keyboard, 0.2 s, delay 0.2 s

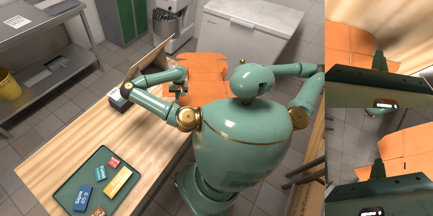R 513 869 724, -1 100 0, -100 -1 2, 0. L 95 872 716, 1 100 1, -100 0 1, 0. Base. Camera 911, 0 81 59, 100 0 0

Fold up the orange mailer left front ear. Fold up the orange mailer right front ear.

-
